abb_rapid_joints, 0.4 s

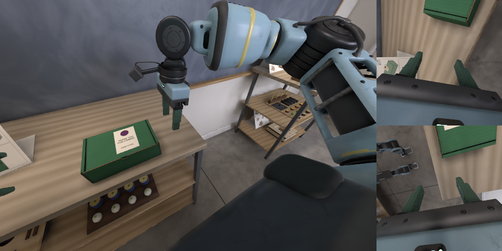R joints 142 39 -99 104 114 -85 -24, 478 -144 182, 0 14 -99, 100 -3 0, 70. L joints 101 57 -51 127 73 -94 -28, 496 245 175, 53 -14 -84, -85 -5 -52, 70. Torso joints 405. Base. Camera 187 -41 431, 64 -37 -68, -50 -87 0
T_ROB_R: MoveAbsJ [142.0,38.7,-99.1,103.8,114.1,-84.9,-24.2], vmax, fine, tool0;
T_ROB_R: g_MoveTo 69.8;
T_ROB_L: MoveAbsJ [100.7,57.5,-51.0,127.3,72.6,-94.1,-27.5], vmax, fine, tool0;
T_ROB_L: g_MoveTo 70.0;
Set_torso [405.0];
Set_base [0.0,0.0,0.0];

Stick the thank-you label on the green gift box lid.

T_ROB_R: MoveAbsJ [141.9,38.9,-99.1,104.0,114.0,-84.9,-24.2], vmax, fine, tool0;
T_ROB_L: MoveAbsJ [100.8,57.5,-51.0,127.5,72.6,-94.2,-27.4], vmax, fine, tool0;
Set_base [0.0,0.1,0.0];
